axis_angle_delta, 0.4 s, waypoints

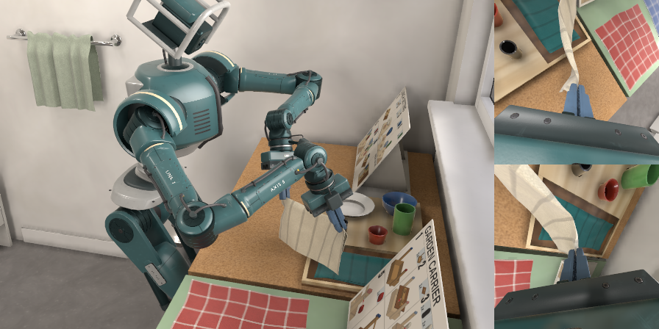R 546 -195 915, 38 14 -91, 71 59 39, 3. L 377 -83 910, 22 -47 -86, -69 -70 20, 2. Base. Camera 657 -1284 1616, -28 85 -45, 95 31 0

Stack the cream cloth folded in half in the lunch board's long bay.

right position: 13.9 -1.6 -0.5; rotation: -0.59 -0.62 0.51 24.3; gripper: 0.6
left position: 10.0 -11.1 -0.2; rotation: -0.49 0.09 0.87 25.3; gripper: 0.0
base: 0.0 0.0 0.0
